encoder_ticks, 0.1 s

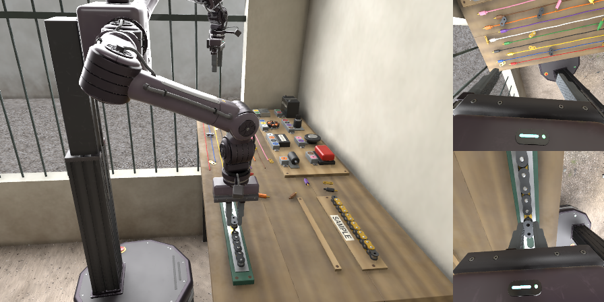R joints 86 93 -111 105 -66 -6 15, 331 -480 50, 0 0 -100, -100 8 0, 17. L joints 148 55 -139 117 -79 28 -59, 418 290 289, 0 0 -100, -36 -93 0, 110. Torso joints 807. Base. Camera 158 -1169 596, 19 88 -44, 98 -20 2
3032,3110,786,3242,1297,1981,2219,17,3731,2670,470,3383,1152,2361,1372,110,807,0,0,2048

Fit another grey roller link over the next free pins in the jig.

3025,3105,782,3237,1309,1980,2218,0,3731,2671,470,3383,1152,2361,1371,110,807,0,0,2048
